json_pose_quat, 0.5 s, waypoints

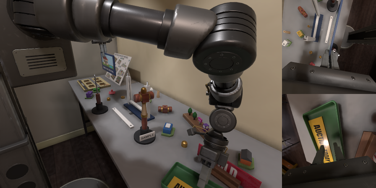R 362 -537 42, -41 -9 -91, 89 19 -42, 30. L 385 166 366, -2 -26 -97, -100 8 0, 4. Camera 15 -683 489, 55 74 -39, 80 -61 -3
{"right": {"position": [0.362, -0.537, 0.042], "rotation": [0.135, -0.615, -0.758, 0.168], "gripper": 0.030}, "left": {"position": [0.385, 0.166, 0.366], "rotation": [0.096, 0.671, -0.730, 0.088], "gripper": 0.004}}

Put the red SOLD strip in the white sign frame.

{"right": {"position": [0.405, -0.539, 0.136], "rotation": [0.069, -0.665, -0.738, 0.098], "gripper": 0.036}, "left": {"position": [0.384, 0.166, 0.366], "rotation": [0.097, 0.671, -0.730, 0.089], "gripper": 0.000}}
